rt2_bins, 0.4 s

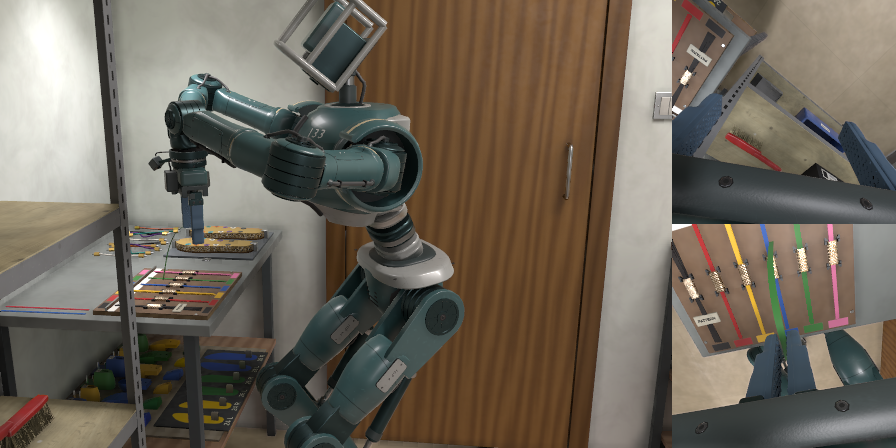R 359 -136 171, -3 2 -100, -46 -89 -1, 7. L 401 162 231, 0 0 -100, 0 100 0, 110. Base. Camera 582 1465 582, -33 -91 -26, -94 34 0

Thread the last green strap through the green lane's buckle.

0 84 122 116 133 135 130 238 128 128 128 128 128 128 0 128 128 128
